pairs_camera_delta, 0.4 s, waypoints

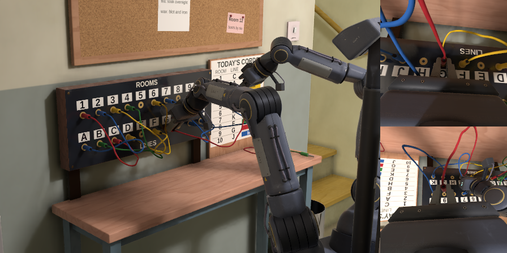R 154 -108 1823, -60 60 53, -53 21 -82, 13. L -62 4 1858, -52 54 67, -71 16 -68, 13. Base. Camera 630, 0 -97 -24

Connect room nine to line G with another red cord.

R: position x=-2 y=+1 z=+3 rotation rx=-0.1 ry=+0.0 rz=-0.1 grip=-13 | L: position x=+0 y=+1 z=-1 grip=+13 | base forward=+1 left=+0 turn_left=-0.1
